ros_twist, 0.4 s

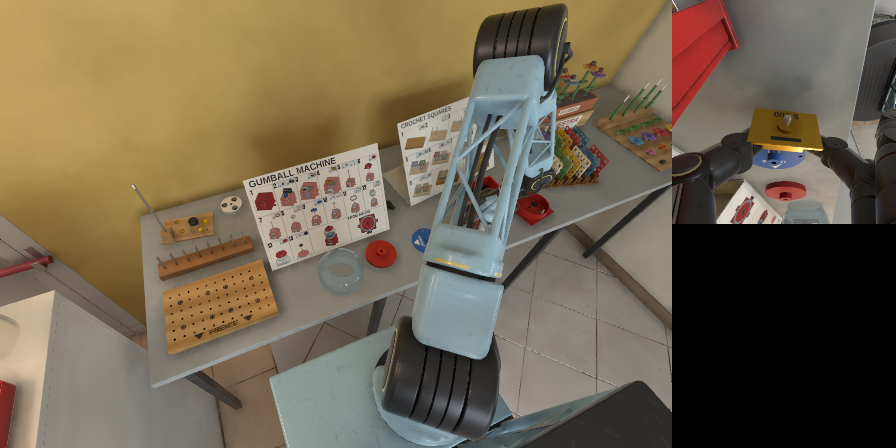R 433 -447 50, 10 40 -91, -97 23 0, 35, tips 0 -31 175, 30 103 174, 0 27 177, -30 95 176. Base. Camera 9 175 920, 56 -23 -80, -38 -93 0

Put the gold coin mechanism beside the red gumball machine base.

twist: {linear: {x: -0.001, y: 0.002, z: -0.028}, angular: {x: 0.01, y: 0.01, z: 0.11}}
gripper: {position: 0.020}
thumb: {thumb_x: 0.000, thumb_y: 0.000, thumb_z: 0.000}
index: {index_x: 0.000, index_y: 0.000, index_z: 0.000}
middle: {middle_x: 0.000, middle_y: 0.000, middle_z: 0.000}
ring: {ring_x: 0.000, ring_y: 0.000, ring_z: 0.000}
cmd_vel: {linear: {x: 0.000, y: 0.000}, angular: {z: 0.000}}
